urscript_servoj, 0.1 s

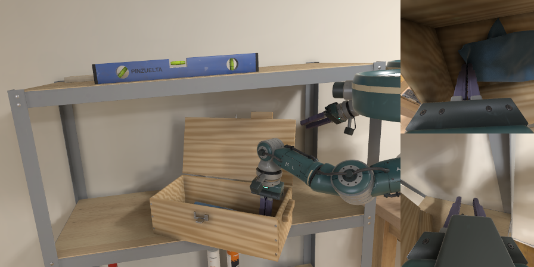R joints 66 60 -57 119 -152 69 -83, 505 -251 235, 91 -6 -40, -29 -79 -54, 29. L joints 64 15 -38 51 39 -98 -65, 476 199 35, 10 1 -100, 99 12 10, 2. Torso joints 726. Camera 121 933 510, 59 -77 -23, -80 -60 -7
servoj([1.1440, 1.0535, -1.0001, 2.0741, -2.6476, 1.2002, -1.4419]) # right
rq_move(164) # right
servoj([1.1160, 0.2691, -0.6654, 0.8969, 0.6859, -1.7153, -1.1415]) # left
rq_move(249) # left
set_torso([0.726])

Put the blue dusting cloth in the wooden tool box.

servoj([1.1214, 0.2628, -0.6715, 0.8871, 0.6808, -1.7161, -1.1410]) # left
rq_move(204) # left
